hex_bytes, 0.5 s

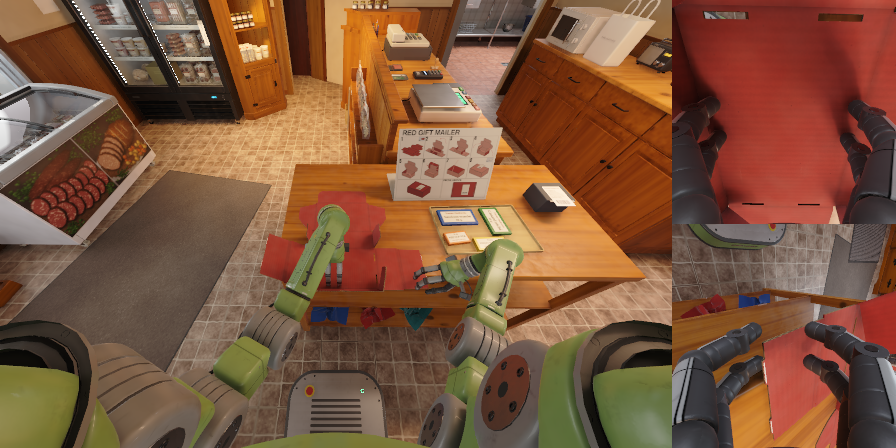R 297 730 314, -62 78 1, -78 -62 1, 40, tips 19 -28 147, 18 28 147, -18 27 147, -18 -28 147. L -7 722 383, 1 100 0, 2 0 100, 120, tips 19 68 146, 18 -68 146, -18 -68 146, -18 68 147. Base. Head 0 52. Camera 1597, 0 78 62, 100 0 0

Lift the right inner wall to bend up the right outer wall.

7EBA3B67A800800800AF08008008008008008008008008008008008008008008008008008002A17F47F08058008008008008008008007F4806800800800800800
